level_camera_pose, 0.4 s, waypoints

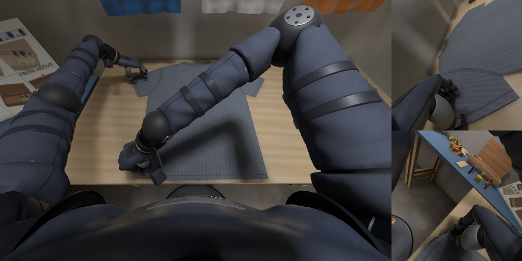R -179 442 106, 0 100 -3, -97 -1 -24, 0, tips 12 38 125, 21 49 125, 4 51 126, -12 47 122, -28 49 109. L -305 476 591, 1 100 0, -86 1 -51, 37, tips 15 -20 124, 21 -73 126, 4 -72 125, -12 -72 122, -28 -74 109. Base. Head 0 60. Camera 1292, 0 87 50, 100 0 0
R455610277500600497403499476000t500500500i500500500m500500500r500500500l500500500 L424619398501600500414501449037t500500500i500500500m500500500r500500500l500500500 B500500500 E500500

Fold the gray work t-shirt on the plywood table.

R455611277t507534483i498482491m501490495r500501500l501500500 L424620398501600500414500449026t500495500i500508500m500507500r500508500l500508500
